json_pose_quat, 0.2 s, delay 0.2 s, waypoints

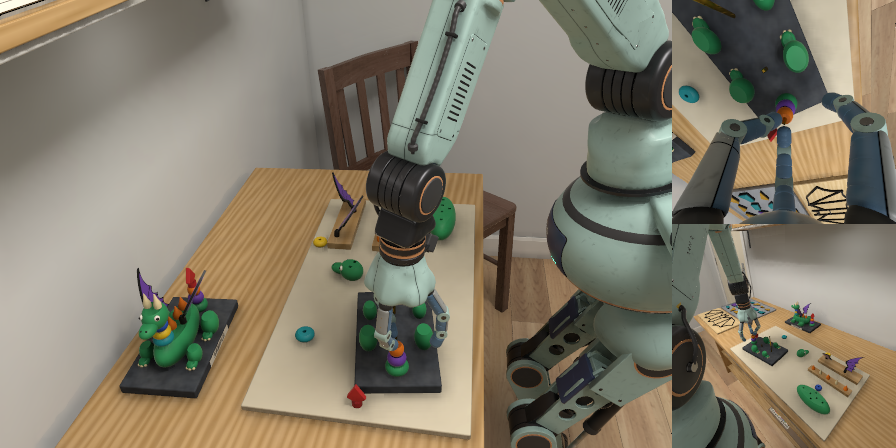R 324 341 101, 7 1 -100, -62 78 -4, 38, tips 0 -12 147, 49 28 150, -10 6 147. Base. Camera 243 934 684, 22 -81 -54, -98 -20 -8
{"arm": {"position": [0.324, 0.341, 0.101], "rotation": [0.033, -0.329, 0.944, -0.009], "gripper": 0.038, "thumb": [0.000, -0.012, 0.147], "index": [0.049, 0.028, 0.150], "middle": [-0.010, 0.006, 0.147]}, "base": [0.000, 0.000, 0.000]}

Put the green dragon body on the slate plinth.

{"arm": {"position": [0.319, 0.307, 0.138], "rotation": [0.023, -0.210, 0.977, -0.002], "gripper": 0.048, "thumb": [0.000, -0.011, 0.146], "index": [0.064, 0.037, 0.147]}, "base": [-0.001, 0.000, 0.000]}
